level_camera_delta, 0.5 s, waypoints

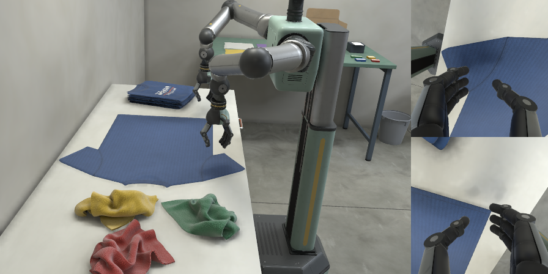R 28 713 2070, 0 100 1, 93 -1 37, 37, tips 0 -28 145, 23 27 147, 0 27 147, -23 27 147. L 75 707 1522, 0 100 -1, -96 -1 -29, 44, tips 0 33 145, 23 -28 147, 0 -28 147, -23 -28 147. Base. Camera 1625, 2 41 91, 100 -5 0

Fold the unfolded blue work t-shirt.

R520562466500464500501t500500500i500500501m500500501r500500501 L556563535500475500494t500496500i500501500m500501500r500501500 B500500500
